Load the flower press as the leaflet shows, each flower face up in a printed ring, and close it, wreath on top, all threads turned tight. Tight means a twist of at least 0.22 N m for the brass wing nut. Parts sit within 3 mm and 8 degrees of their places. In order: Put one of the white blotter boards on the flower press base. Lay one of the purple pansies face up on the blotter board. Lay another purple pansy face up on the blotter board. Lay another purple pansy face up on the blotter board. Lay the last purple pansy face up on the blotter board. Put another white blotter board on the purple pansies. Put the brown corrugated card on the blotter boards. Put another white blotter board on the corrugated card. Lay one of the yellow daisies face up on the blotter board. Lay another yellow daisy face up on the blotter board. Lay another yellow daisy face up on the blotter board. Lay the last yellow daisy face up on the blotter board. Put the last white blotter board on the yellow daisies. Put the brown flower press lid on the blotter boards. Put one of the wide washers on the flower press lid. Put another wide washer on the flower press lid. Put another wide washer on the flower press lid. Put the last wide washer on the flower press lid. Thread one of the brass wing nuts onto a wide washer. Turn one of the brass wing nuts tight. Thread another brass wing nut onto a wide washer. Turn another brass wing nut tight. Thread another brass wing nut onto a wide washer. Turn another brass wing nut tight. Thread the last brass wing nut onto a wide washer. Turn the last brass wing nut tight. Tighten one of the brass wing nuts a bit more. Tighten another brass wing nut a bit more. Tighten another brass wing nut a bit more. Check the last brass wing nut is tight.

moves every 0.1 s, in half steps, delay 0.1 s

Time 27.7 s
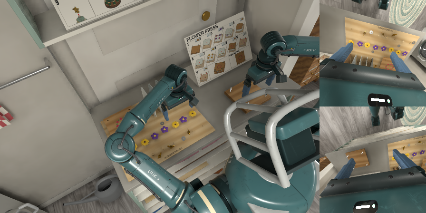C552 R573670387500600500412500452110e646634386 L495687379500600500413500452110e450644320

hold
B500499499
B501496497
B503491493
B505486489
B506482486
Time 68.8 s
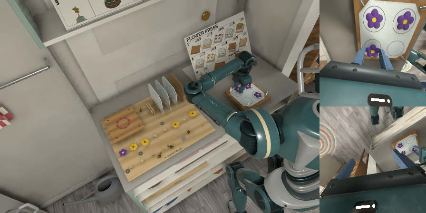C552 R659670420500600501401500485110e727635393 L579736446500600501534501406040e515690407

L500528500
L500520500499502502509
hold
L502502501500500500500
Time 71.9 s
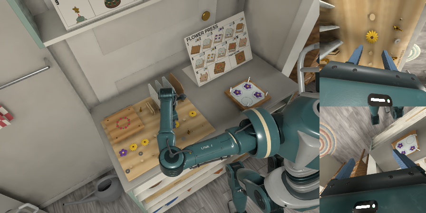C552 R659670420500600501401500485110e727634393 L481732394501600500533500406056e487676319

L390506444e509502477
L386506443e506504485
L387506444
L387506444500500503500
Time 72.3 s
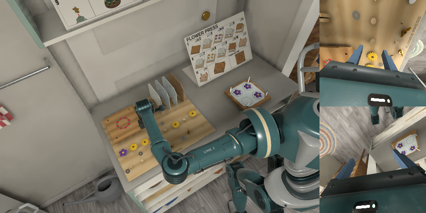C552 R659670420500600501401500485110e727634394 L456733381501600500533500406056e489676314

L386506443
L390508444
L408516454
L428524466
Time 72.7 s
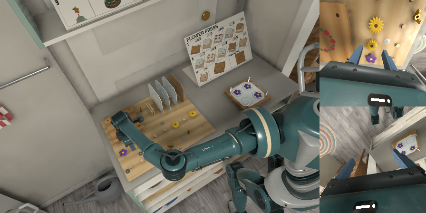C552 R659670420500600501401500485110e727634394 L432735368501600500533500406056e487676318

L458518483
hold
L498502503
hold
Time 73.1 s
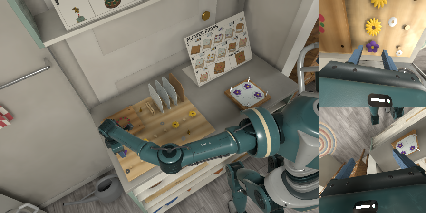C552 R659670420500600501401500485110e727634394 L422738363500600500533500406056e486677324

hold
hold
hold
L502524501500500500497
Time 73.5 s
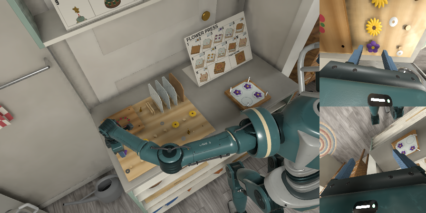C552 R659670420500600501401500485110e727634394 L422738363500600500533500406056e485677324

L502544501
L500532503
L500510500500500500497
L500500500
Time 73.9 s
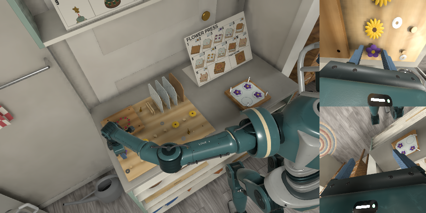C552 R659670420500600501401500485110e727634394 L422744364500600500533500406053e485678325

L500500500500498500497
hold
L500500500500500500497
hold
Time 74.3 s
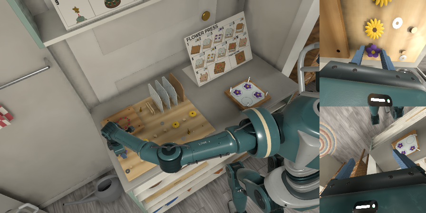C552 R659670420500600501401500485110e727634394 L422744364500600500534500406044e485678325

L500498500500500500497
hold
L500500500500500500497
hold
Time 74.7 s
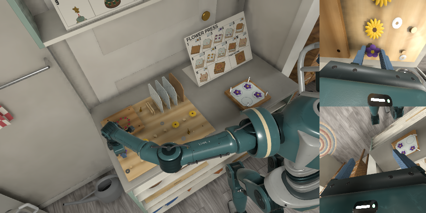C552 R659670420500600501401500485110e727634394 L422744364500600500534500406040e485678325

hold
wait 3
L500484500
L508468503e505502486
L544472517e511498464
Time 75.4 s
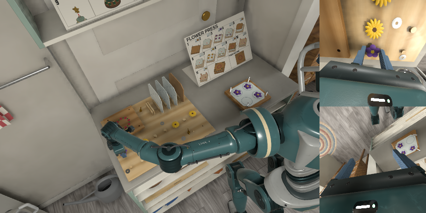C552 R659670420500600501401500485110e727634394 L422743364500600500534500406040e485678325

L586486534
L609492540
L616492543
L620494546
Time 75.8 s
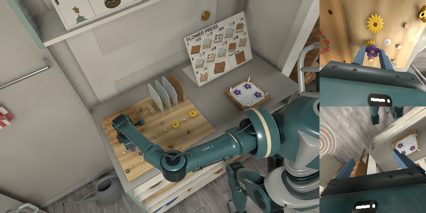C552 R659670420500600501401500485110e727634394 L438739370499600500534500406040e489676315

L620494546e511498478
L618492545e505502489
L618492545e500500500
L620494546500502497500e494502513
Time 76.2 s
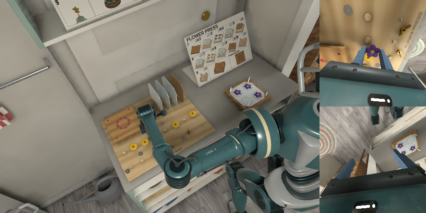C552 R659670420500600500401500485110e727634393 L463737380499600500534501406040e491675310

L620494546e488506524
L620494546e484510533
L618492545
L618492545
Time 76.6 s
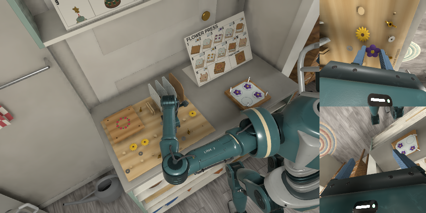C552 R659670420500600501401500485110e727634394 L489735390499600500533501406040e489676315

L620492546
L617494546
L615494545
L616492543498500499500
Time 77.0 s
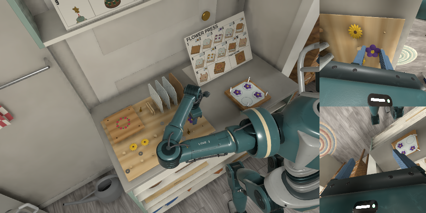C552 R659670420500600501401500485110e727634394 L514734400499600501533501406040e484679331

L616492543
L614494544e516522636
L615494545e531516640
L617492546e547512641
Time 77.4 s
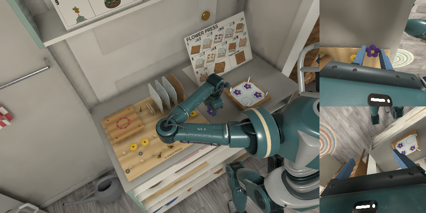C552 R659670420500600501401500485110e727634394 L537732409499600500533500406040e484685360

L615492545e560510633
L615492545e577508626
L614492544500502500500e582502612
L612494543
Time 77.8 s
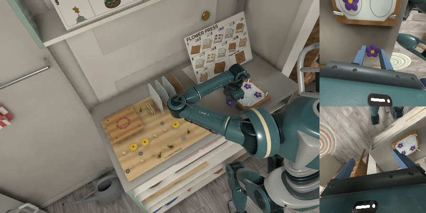C552 R659670420500600501401500485110e727634394 L565730420499600500533500406040e498687390

L606500541
L575520529
L537544514
L511540505
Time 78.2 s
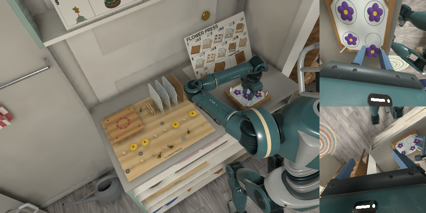C552 R659670420500600500401500485110e727634393 L587731428499600500532500405040e516688408

L503518502
L502504501
hold
hold
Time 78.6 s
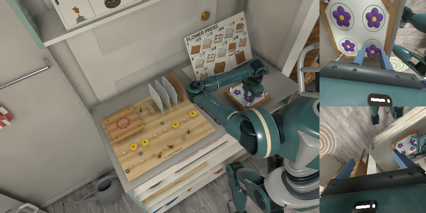C552 R659670420500600501401500485110e727634393 L589737429500600500532500405040e517691409

hold
hold
L502514501
L503526500500498500500
L503526500
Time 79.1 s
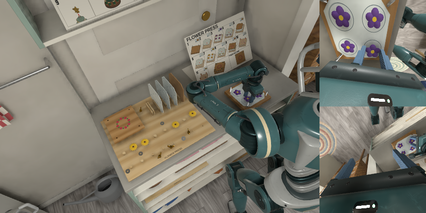C552 R659670420500600501401500485110e727634393 L589739429500600500532500405040e517691409

L502518501500500500509
hold
hold
hold
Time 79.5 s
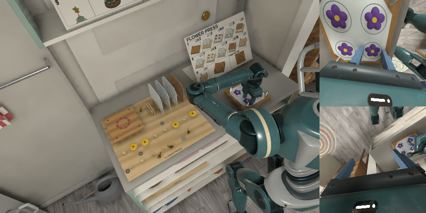C552 R659670420500600501401500485110e727634393 L589742429500600500533500406049e517693408

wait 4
L500484500
L492466501500502500480
L452458502501516498500
L407458503501530498500
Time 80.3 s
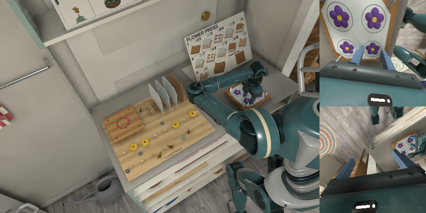C552 R659670420500600501401500485110e727634393 L588738429500600500532500405044e517692408

L386458502500536500500
L384458504500538500500
L388458506500538500500
L383458505499538502500
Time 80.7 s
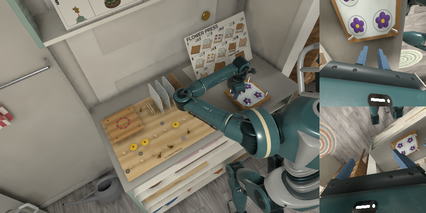C552 R659670420500600501401500485110e727634393 L569730430500600501511501401029e501687394

L383458505499538502500
L386458505500536500500
L386458505500538500500
L384458504502538501500
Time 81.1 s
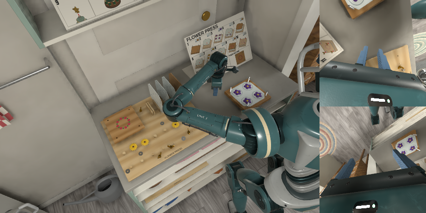C552 R659670420500600500401500485110e727634393 L541720431501600500480500402029e490683378

Re499500502 L387460503500538503500e483482451
L386458505499538502500
L385458507500538500500
L385460507502538501500
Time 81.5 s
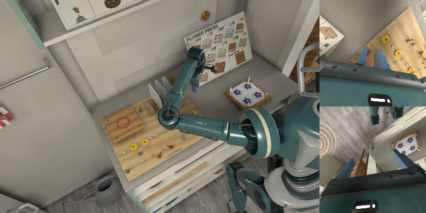C552 R659670420500600501401500485110e727634394 L515710432501600500453500412029e486680367

L383458505500538503500
L383458505500538503500
L385458507500538503500e504472505
L388462506500538503500e506460509
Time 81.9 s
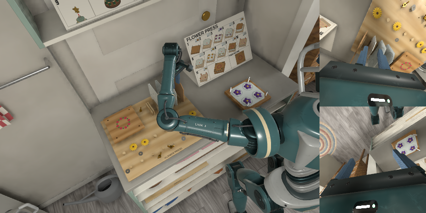C552 R659670420500600501401500485110e727634394 L493702432501600500433500426029e485678364

L395470506500536503500e509466519
L411486505500530503500e509480521
L445520505500518503500
L478546504
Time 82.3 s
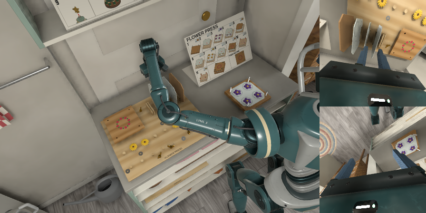C552 R659670420500600501401500485110e727634394 L468695433501600499414501449029e487671368

L493540503
L499516502
hold
L502500501
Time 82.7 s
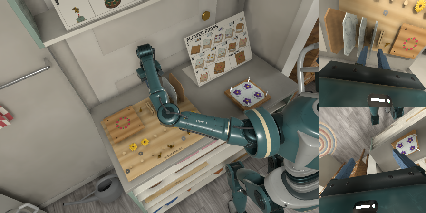C552 R659670420500600501401500485110e727634394 L464702433501600500413500451029e486673366

hold
hold
hold
L500520503500500500490
L501540506
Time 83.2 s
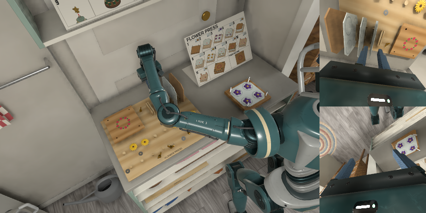C552 R659670420500600501401500485110e727634394 L465702433500600500413500451029e486673366

L500548503
L502540501
L500524500
hold
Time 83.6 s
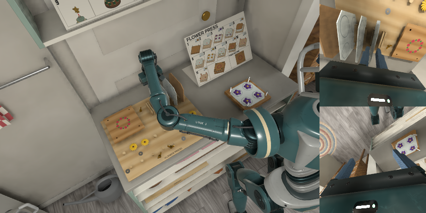C552 R659670420500600501401500485110e727634394 L465711434500600500413500451019e485676365

hold
L500500500502500501481
hold
hold
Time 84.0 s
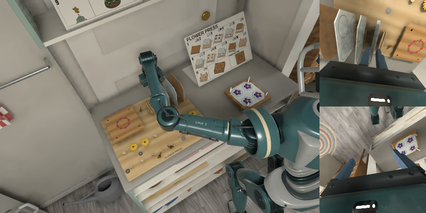C552 R659670420500600501401500485110e727634394 L465712434500600500413500451019e485677364

hold
hold
hold
L502478501
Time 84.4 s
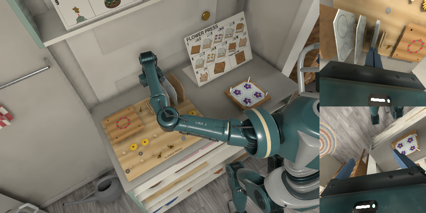C552 R659670420500600501401500485110e727634394 L465712434499600500413499451001e485677364

L502456501
L502446501
L506450492
L528470454502500494500
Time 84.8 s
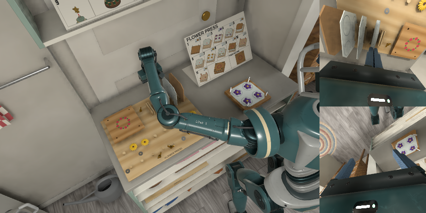C552 R659670420500600501401500485110e727634394 L465705434499600500413499451001e486674366

L551492411503500492500
L559500390503500492500
L564502386503500492500
L566502393503500492500
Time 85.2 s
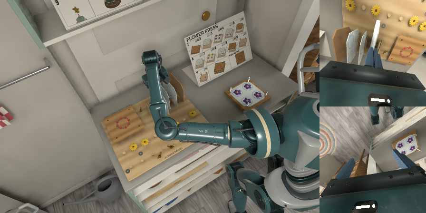C552 R659670420500600500401500485110e727634394 L472701421502600502413503451001e483677350

L570502402503500492500
L581504430506500485500
L596506468510500475500
L610506507515500469500
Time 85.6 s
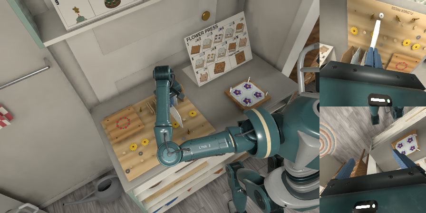C552 R659670420500600500401500485110e727634394 L487701400507600506413509451001e484681328

Re499500502 L621508537518500464500e501508498
L626508550519500460500
L628506554521500461500
L628506554521500461500
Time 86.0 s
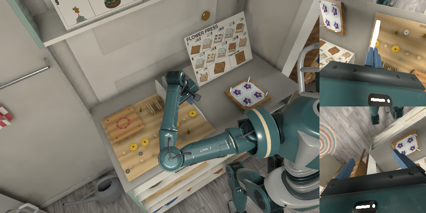C552 R659670420500600501401500485110e727634394 L514702404533593519419538455001e485682326

L628506554521500461500
L628506554521498461500
L627504553521498461500
L619508553519498467500
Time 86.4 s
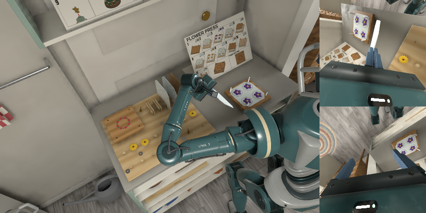C552 R659670420500600501401500485110e727634394 L542704416556576532433565463001e484681331

L609514553513498475500
L601526552508500486500
Re499500502 L588536548e504492598
L578540543e511490599
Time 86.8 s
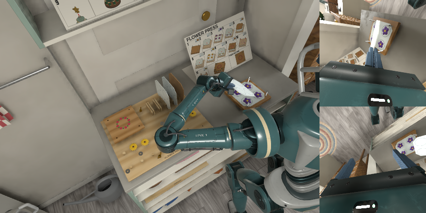C552 R659670420500600501401500485110e727634394 L566707427568562539446579470001e483680346

L567540538
L541528522
L516512509
hold
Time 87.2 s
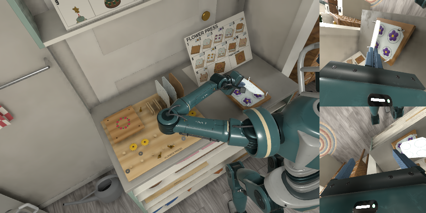C552 R659670420500600501401500485110e727634394 L580715435569561539447579470001e485679364

hold
hold
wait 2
L513514509
L526528516498500499500
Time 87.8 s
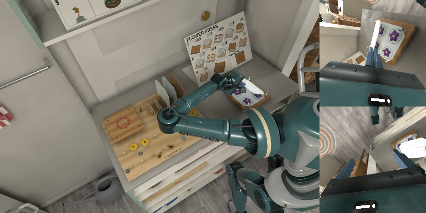C552 R659670420500600501401500485110e727634394 L580715435569561540447579470001e485679364

L522530513
L514524508500500500519
L506514502
L502504501
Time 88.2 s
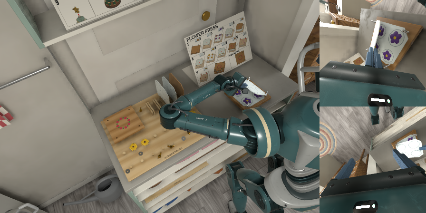C552 R659670420500600501401500485110e727634394 L584721438569561539447579470001e487681371

hold
hold
hold
L498504499
L491520496
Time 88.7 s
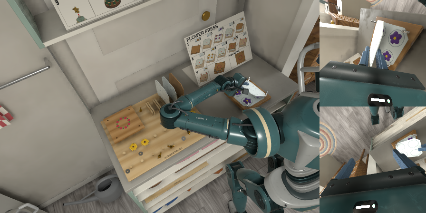C552 R659670420500600501401500485110e727634394 L585722438569561539447579470020e487681371

L483536490
L480544491
L484544491
L487542494
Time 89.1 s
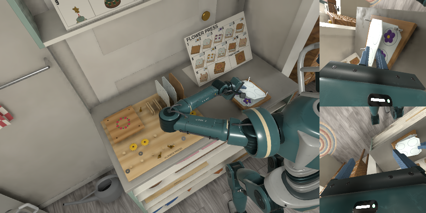C552 R659670420500600501401500485110e727634394 L582728436569561539447579470020e486683368

L489540495
L492532497
L493522495
L487510494
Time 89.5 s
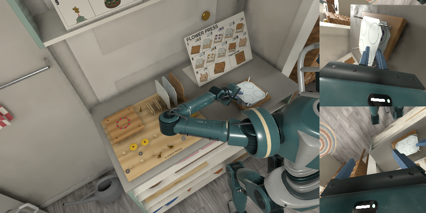C552 R659670420500600501401500485110e727634394 L579737435569561539447579470020e486686366

L481502489
L478500487
L479500488
L486500492
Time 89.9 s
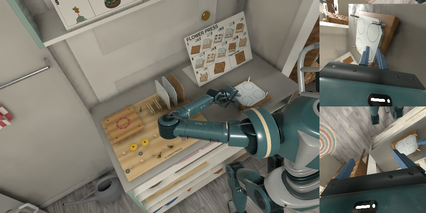C552 R659670420500600501401500485110e727634394 L576738433569561539447579470020e484686361

hold
hold
hold
L500482500
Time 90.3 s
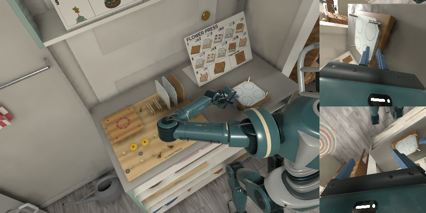C552 R659670420500600501401500485110e727634394 L574738432569561539447579470020e484686359

L493464503498500503508
L452456512492500514500e496474488
L411454522486500527500
L391450526482500532500
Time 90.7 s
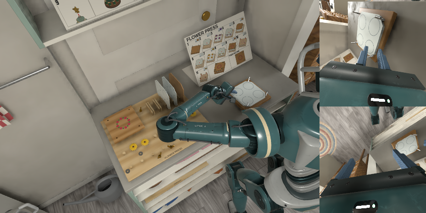C552 R659670420500600501401500485110e727634394 L567731434564567537441574467028e484683357

L385450527481500533500
L387450528481502533500
L387450528481502533500
L385450527481500533500
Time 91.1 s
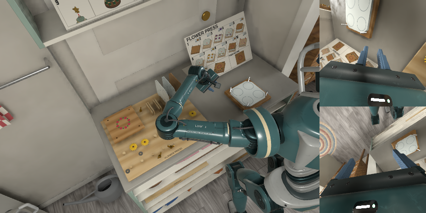C552 R659670420500600501401500485110e727634394 L542719439545585526426552459028e484678357

L385448527480500535500e511466537
L385448527480500535500
L385448527481500533500
L384448528483500534500
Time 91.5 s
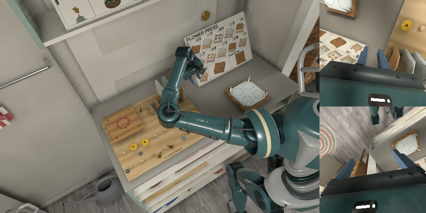C552 R659670420500600501401500485110e727634394 L517708445523596513416526453028e486672365

L388452526483500534500
L416478519486500527500
L445506512490500517500
L468514507495500511500
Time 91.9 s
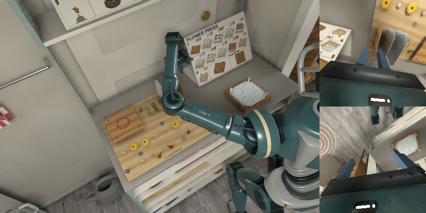C552 R659670420500600501401500485110e727634394 L497701449503600502413504451028e491666376

hold
L497502500
hold
hold
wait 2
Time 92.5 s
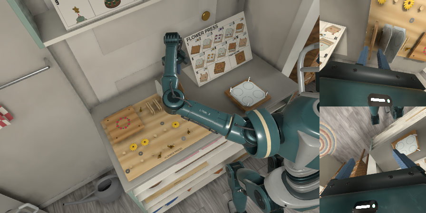C552 R659670420500600501401500485110e727634394 L494702450500600500413500451028e491666377

L500522503500500500490
L499542504e497508498
L498550503
L499540502
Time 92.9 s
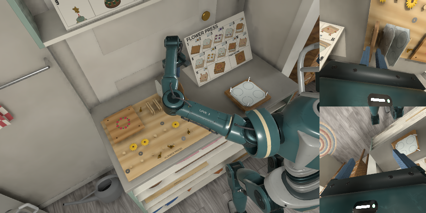C552 R659670420500600501401500485110e727634394 L494708451500600500413500451018e491667377

L500526500
hold
hold
L500498500500500500482
